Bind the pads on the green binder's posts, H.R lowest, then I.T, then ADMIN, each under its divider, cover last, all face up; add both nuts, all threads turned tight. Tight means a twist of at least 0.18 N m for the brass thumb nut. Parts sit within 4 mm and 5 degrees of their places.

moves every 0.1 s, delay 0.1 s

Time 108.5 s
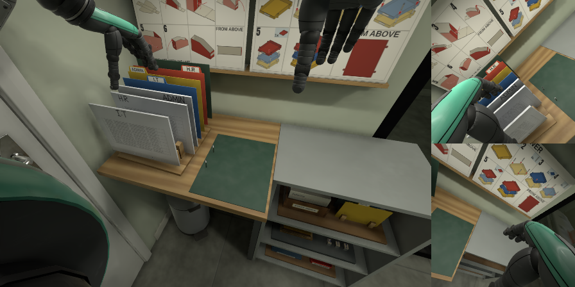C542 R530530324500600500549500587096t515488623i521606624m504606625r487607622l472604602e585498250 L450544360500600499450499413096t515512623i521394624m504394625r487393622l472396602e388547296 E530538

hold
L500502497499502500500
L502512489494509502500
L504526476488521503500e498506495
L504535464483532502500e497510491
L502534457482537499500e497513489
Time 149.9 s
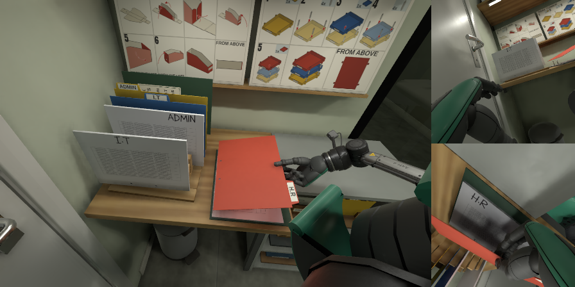C540 R553614358400497509498600502000t514539624i523550624m506551624r490543556l478542551e611556275 L430645236527559576518574436096t515512623i521394624m504394625r487393622l472396602e470586144 E462536

R500507500
R500506500499500500500
R500505500
hold
hold
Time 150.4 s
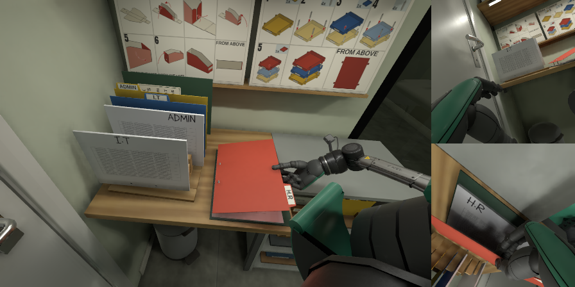C540 R552617358400498509498600501000t514539624i523550624m506551624r490543556l478542551e611557277 L430645236527559576518574436096t515512623i521394624m504394625r487393622l472396602e470586144 E462536

hold
R500502499500500492500
R500504499499500484500
R500505500498500481500
R500506500498500481500
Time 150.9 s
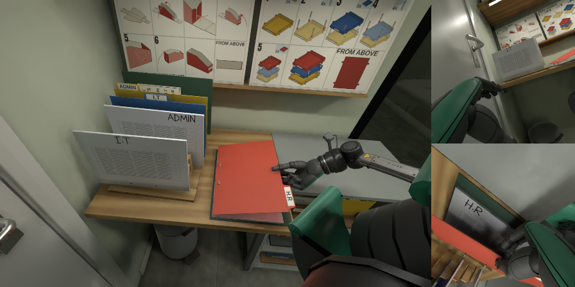C540 R552619358401512509512599500000t514539624i523550624m506551624r490543556l478542551e612551278 L430645236527559576518574436096t515512623i521394624m504394625r487393622l472396602e470586144 E462536

R500507500498500480500e501482509
R500508500498501480500
R500508501498501480500
R499509500498500480500t501515494i499494498m500495498
R498508500498500483500t500505498i500498499m500498499
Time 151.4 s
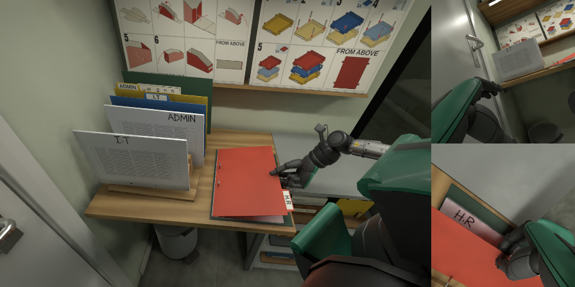C540 R553624358411545508545589497000t515540623i523552625m506552624r490543556l478542551e612541284 L430645236527559576518574436096t515512623i521394624m504394625r487393622l472396602e470586144 E462536

R499507500498500487500t500499500i500500499m500500499
R499504500499500492500t500498500i499500499m500500499
R499501500t500498500i499501499m500501499
Rt500498500i499502500m500502500
Rt500495500i500506500m500506500r500499501l500499501
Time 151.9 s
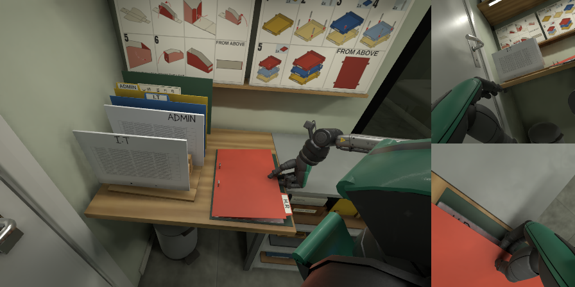C540 R553627358419559507559581495001t514537624i523554625m506553624r490543556l478542551e611539288 L431645236527559576518574436096t515512623i521394624m504394625r487393622l472396602e470586143 E462536

Rt500494501i500506501m500508501r500499502
Rm500510502r500498506l501498505
Rt501499501i500503501m500511503r500499504l501499504
Rm500511503r500498504l501499506
R501501500m501512504r500498503
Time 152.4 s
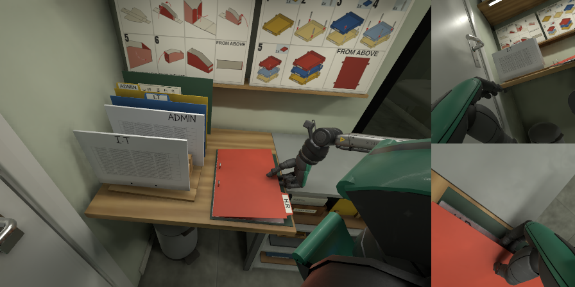C540 R553627359419559507559581495012t515532625i523561626m506556623r490541561l478540555e611539288 L431645236527559576518574436096t515512623i521394624m504394625r487393622l472396602e470586144 E462536

R500501500m501512504r500499503l500499503
R501500499m501512504r500500502
R504501499m501512504l500500501
R509501499m501511503r500501501
R512501499r500501501
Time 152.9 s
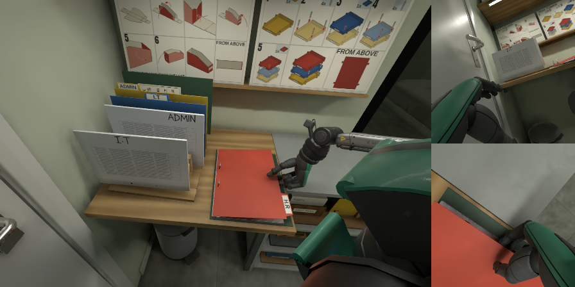C540 R553626358420559507559581495015t515532625i523562626m506563626r490539565l478539559e611539287 L431645236527559576518574436096t515512623i521394624m504394625r487393622l472396602e470586144 E462536

R514500499r500501501
R513498499500499499500i501499499m500504501
R507487499500495497500m500502501e502499494
R499474499500490494500m500500501e501499497
R490464498500486492500m500494499e500498500
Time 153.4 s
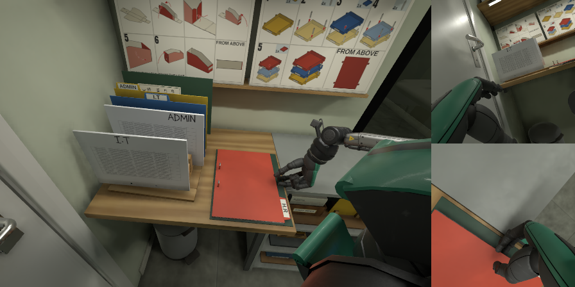C540 R558623357421561503561579498017t515532625i524561625m507569627r490540566l478539559e612539284 L430645236527559576518574436096t515512623i521394624m504394625r487393622l472396602e470586144 E462536

R483460497501484490500m500493498
R475459496501483489500
R469458496502482490500
R463461494502482490500i499500501
R459462493503483490500
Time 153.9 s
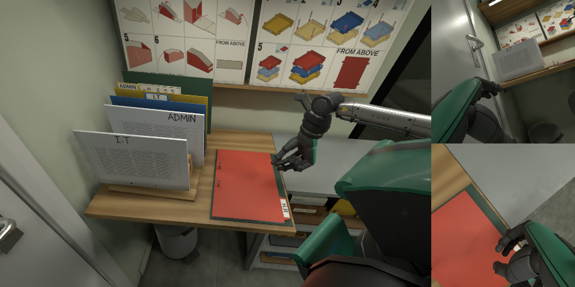C540 R548603355435574484572567519014t515532625i524561625m507562626r490540566l478539559e610536290 L431645236527559576518574436096t515512623i521394624m504394625r487393622l472396602e470586143 E462536

R455463493503483491500
R453465493504483492500
R450467493504484492500
R449469493504484492500
R448472494505484492500
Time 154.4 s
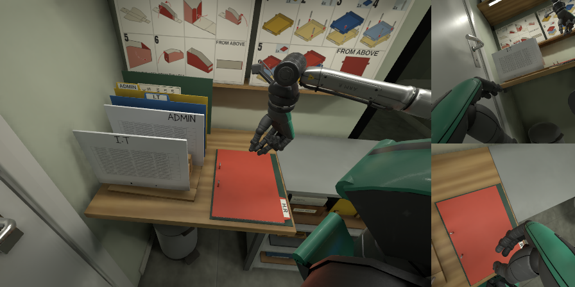C540 R525585351454585473572553544014t515532625i523561626m507562626r490540566l478539559e599536309 L430645236527559576518574436096t515512623i521394624m504394625r487393622l472396602e470586143 E462536

R447474495506484493500
R446476496506485493500e453492541
R445478496506485493500
R444479497507484494500
R444482497507483494500
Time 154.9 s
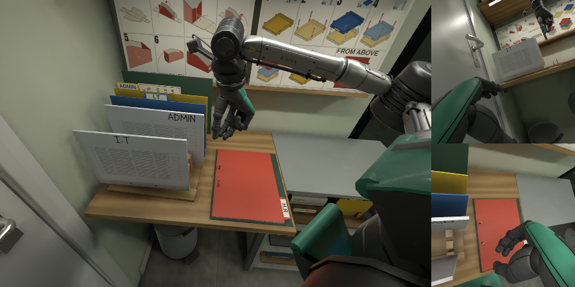C540 R498573349474593472563538568014t515532625i523561626m507562625r490540566l478539559e574532329 L431645236527559576518574436096t515512623i521394624m504394625r487393622l472396602e470586143 E462536

R444484498508483495500e445481519
R445487498508484495500e449471511 Le499500500
R448490499509484496500e454466504
R451493500510483496500e456474501
R454496501510483497500
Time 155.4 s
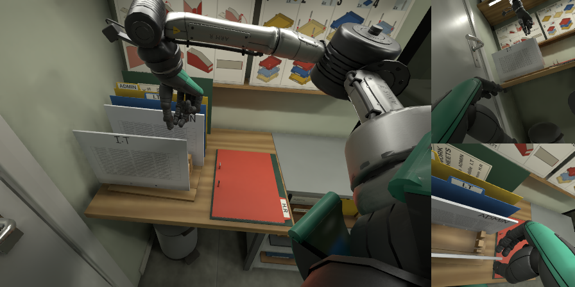C540 R471567348491598481543521588014t515532625i523561626m507562625r490540566l478539559e548520334 L431645236527559576518574436096t515512623i521394624m504394625r487393622l472396602e470586143 E462536

R457500501510483497500
R463504502510483498500
R467509502510484499500
R470518503508487499500
R473525503505490500500
